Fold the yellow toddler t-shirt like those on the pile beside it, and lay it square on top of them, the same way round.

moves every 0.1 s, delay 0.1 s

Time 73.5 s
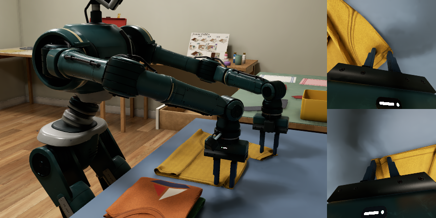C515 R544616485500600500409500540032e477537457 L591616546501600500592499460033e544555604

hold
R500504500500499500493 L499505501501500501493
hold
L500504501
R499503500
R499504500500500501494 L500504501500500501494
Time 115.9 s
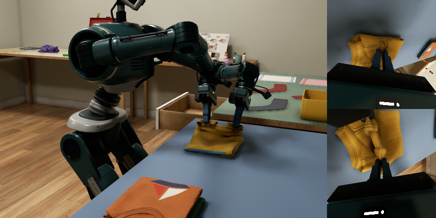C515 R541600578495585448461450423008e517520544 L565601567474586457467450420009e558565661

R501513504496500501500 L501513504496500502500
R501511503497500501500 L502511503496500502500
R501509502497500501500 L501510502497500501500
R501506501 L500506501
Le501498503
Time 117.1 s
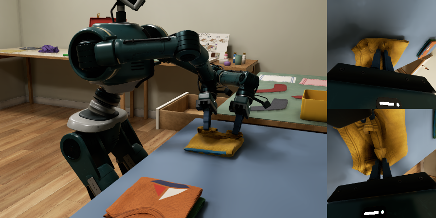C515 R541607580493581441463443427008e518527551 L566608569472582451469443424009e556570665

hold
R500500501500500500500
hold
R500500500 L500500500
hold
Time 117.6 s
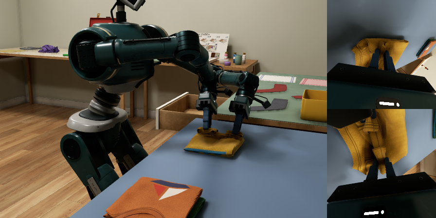C515 R541607580492581441463443427020e518527551 L566608568472582450469443424019e556570666

hold
R501500502502500499500 L501500502502500500500
R502501505504500498500 L503500505505500499500
R503501507506500498500 L504501507506500497500
R503501508506499498500 L504501508506500497500
R504501509507499498500 L503501509506500497500
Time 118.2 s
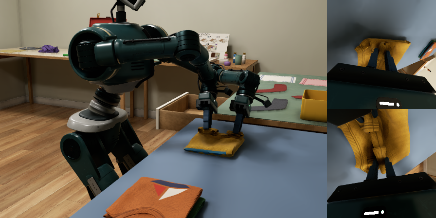C515 R542607581494584445462448424020e518527550 L567608570473585454468447421021e557568665

R504501509507499497500 L504501508507500497500
R504501508507500497500e499495495 L504501508507500497500
R504501508506500497500 L503501508506500498500
R504501509506500498500 L504501510506500498500
R504501510507499498500 L505500510506501497500
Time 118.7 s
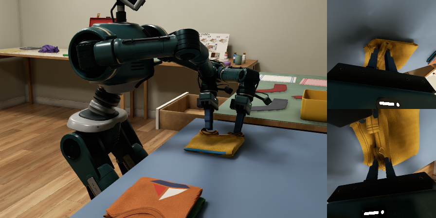C515 R544608586499590456460459418020e518525548 L568608575477591465466458416021e558565665

R504501511507499497500 L505500510506501497500
R504501511506499497500 L504501511507500497500
R504501510506500497500 L504501510507500498500
R504501508506500498500 L504500508506500498500
R503500507506499498500 L503500506506500497500
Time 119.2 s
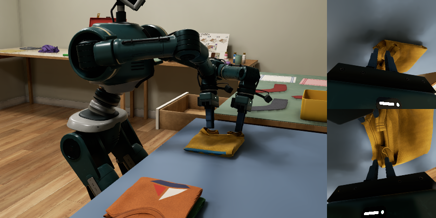C515 R546608591504594466459471413020e518526546 L571609580482595476463471412021e559563665

R502499505506499498500 L501499505506500497500
R501496503506500497500 L501496503505501498500
R501493501505500497500 L501493502505501498500
R501489501505499498500 L501489501505500498500
R501485502505499498500 L500485501505500498500
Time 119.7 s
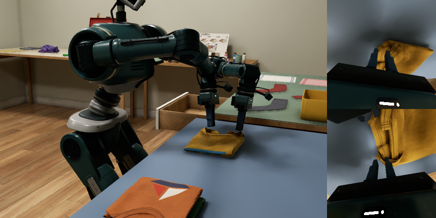C515 R547607594508597477459482411020e517525542 L572607583486598486462481410021e560560662

R501482502505500498500 L500482501505500498500
R500481501505500498500 L501481502505500498500
R500486500 L501485501504500498500
R501493500 L500493500
R500499501500500500500
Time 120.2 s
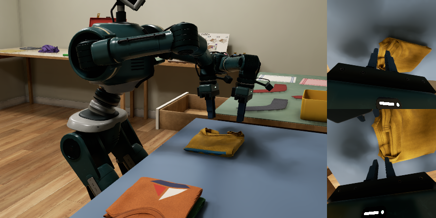C515 R548598594512598485459491409020e515520536 L572599583490599494461490408021e562555658

hold
R500500500500500500489 L500500500500500500489
R498500494501500499500 L498500495501500500500
R495501485503500498500 L494500486503500499500
R493502478504499497500 L491501480504501498500
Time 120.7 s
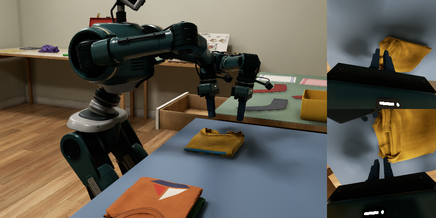C515 R547598594512598485459492409008e515520535 L572598583490599495461491408009e562554657

R493502478504499498500 L490501479504501498500
R494503480504499498500 L491501482504500498500
R494503482504500497500 L492502483504500498500
R494504483504500497500 L493502484504500498500
R495504485504499497500 L494502486504500498500
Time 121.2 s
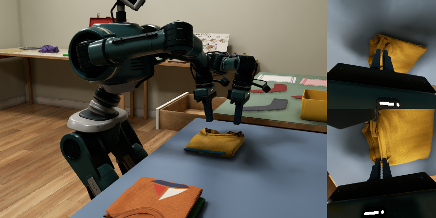C515 R544599583518598493460500408008e510519520 L568599573493600503460500408009e561553644

R496505486503499498500 L494503488504500498500
R497505488503500498500 L495504489504500499500
R497508490503500498500 L495506490503500499500
R497511491502500498500 L496509491502501499500
R497515491502500499500 L496514491502501499500
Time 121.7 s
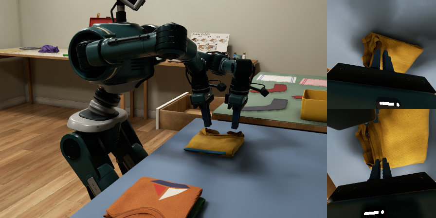C515 R542602576522597499461508408008e505521511 L565601566496599510460507408009e559553635

R497516491502500499500 L496516492502500499500
R497517492502500499500 L496516492502500499500
R498516494502500498500 L497515494502500499500
R499513496 L498512495502500499500
R499508497501499499500 L499509498
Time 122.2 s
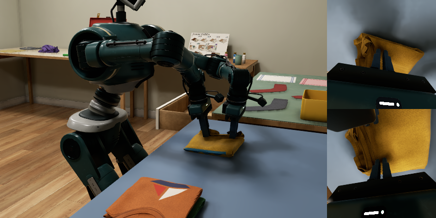C515 R541610572525597503462512408008e502526506 L563609562498599514460512409009e556555629

R501503501501500499500 L500505501501500499500
R502501504e503499504 L502502504
R503501508e506498508 L504500507
R504500511 L505500511
R505500513 L505501513
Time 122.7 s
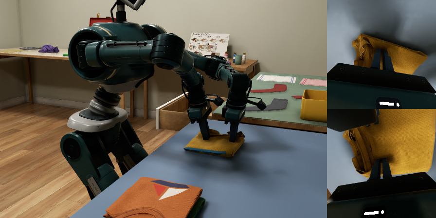C515 R541612573526596504462514409008e503527507 L564611563499599515460514409009e556556629

R507500514 L506500514
R507500515 L507500515
R506500515 L507500515
R505500514 L507500514e505497513
R505500514 L506500513
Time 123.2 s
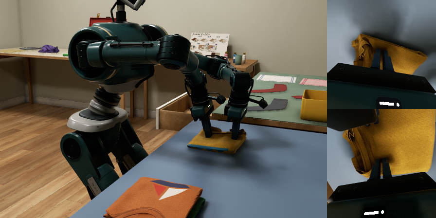C515 R544612580526596504462514409008e507528513 L567611571499599515460514409009e558557636

R505500514 L506500514
R505500516 L507500515
R505500516 L507500515
R505500515 L507500514
R504500514 L506500513
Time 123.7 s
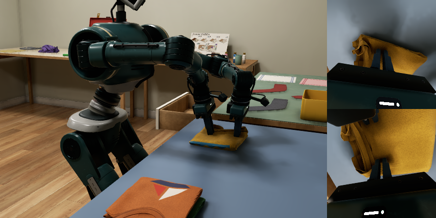C515 R547612588526596504462514409008e511529520 L570611578499599515460514409009e560556643

R504500513 L505500512
R503499510 L504500510
R502499507 L503500506
R501496504499500501500 L502497504499500501500
R500492503498500501500 L502493503498500501500
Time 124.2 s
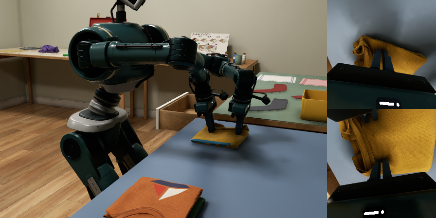C515 R549612594526597504462514409008e514530525 L572611584499599515460514409009e561556649

R500487502497500501500 L501488502497500501500
R500483502498500502500 L501484502497500501500
R500480501498500502500 L501480501498500501500
R500478500498500502500 L500478501498500501500
R500483500498500501500 L500484500498500501500
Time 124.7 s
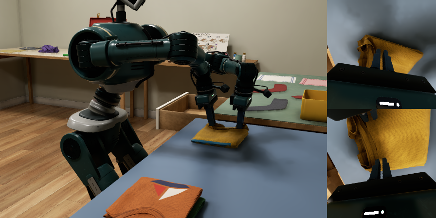C515 R549605595523597500461509408008e514526527 L573604585497599511460509409009e562553652

L501492500
R500499501 L500499500
R500500500
hold
hold
R496500492501500500534 L501500501500496500500
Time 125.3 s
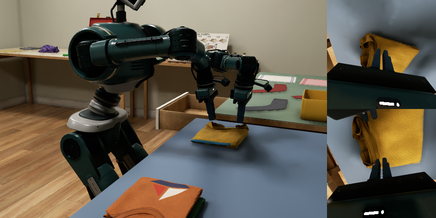C515 R549600595522598498461507408008e514523528 L573600585496600509460507409009e563552653

R492500483503500499500 L501498502499493500500
R491500479504500499500 L501498503498492499500
R491500481504500499500 L501498502498492499500
R491501482503500499500 L501499502499492499500
R491501483503500499500 L500499502499491499500
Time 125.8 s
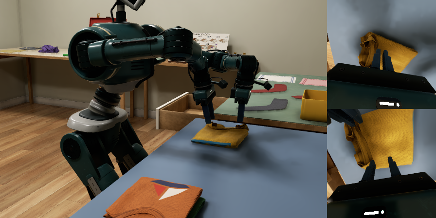C515 R545600588524597503462512408041e509523518 L573599586496600507470505405009e563552655

R492500484503499500500 L499500501499489500500
R493500485503499500500 L499500501499486500500e500500504
R494501486503500499500 L498500501499484501500
R494501488503500499500e488500483 L497500502498484501540
R494501490503500499500e489499486 L497500502498484500540
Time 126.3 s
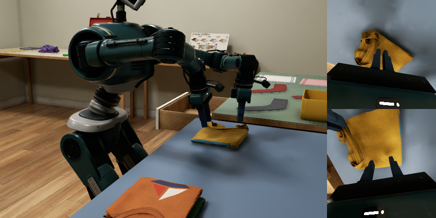C515 R541600579525596509463518409042e503524507 L573599587495600504492504400009e563553657

R495501491503500499500e489501486 L497500502499484500540
R496501492e491502488 L497500502499485500540
R496502492501500500500e493501492 L497501502499485501540
R496503493501500500500e493500492 L496501502499484501540
R496504493 L495500502499484501536
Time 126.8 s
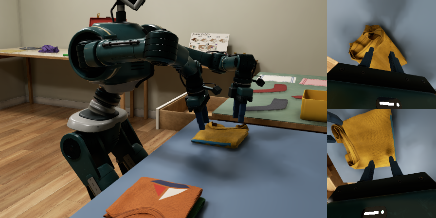C515 R539601574526596513463522410042e498524501 L571599588494600500521501402049e562555660

R497504493501500500500 L496500502499485500500
R496506494 L496501503499484500500
R497506494 L496501503498484500500
R497506495501500499500 L496500502498484501500e499500507
R498505496 L495501502499485501500
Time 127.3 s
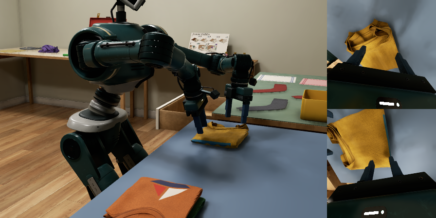C515 R537603571527595514463524410042e495526497 L569600589494600496548499413085e561557664

R498504496 L494501502500485501500
R499503497 L494502502500485500500
R499502499501499500500 L494501501500484500500
L493501501499484501500
R500501500 L493502501499484501500
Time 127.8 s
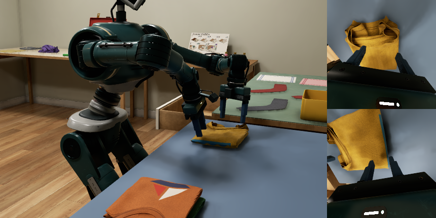C515 R536605569527595516464525410042e493527496 L566600590495600493571499430085e561558666

L492502501500485501500
L492502500500485501500
L491502500499485501500
L492503501499485500500
L495501501500491500500
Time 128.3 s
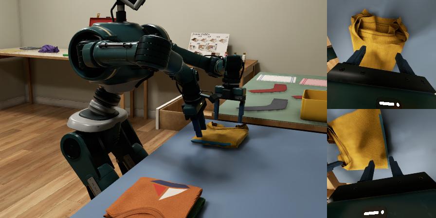C515 R536606569527595516464526410042e493527495 L561601590495599491588500453085e560560668

hold
L500500500
L500501500500500500500
L500500500
L500500500
R500501500
R500503500499500500500 L500501500499500501500
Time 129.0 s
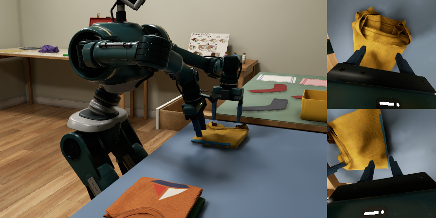C515 R536606569527595516464526410042e493527495 L560602590496599491592500461085e559561668

R500504500498501501500 L500503500498500501500
R500506501497501501500 L500504500497500501500
R500507501496500502500 L500504500497500501500
R500508501495500502500 L500504500497500501500
R500507501496501502500 L500505500496500502500
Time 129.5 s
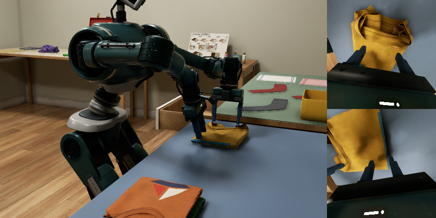C515 R536608570526596512463521410042e495528498 L560603590494599487592500461085e558562670

R500507501496501501500 L500505500496500502500
R501507501496500501500 L501505500497500501500
R501507501496500502500 L500504500497500501500
R500505500 L500503500497500501500
R500503500 L500502500
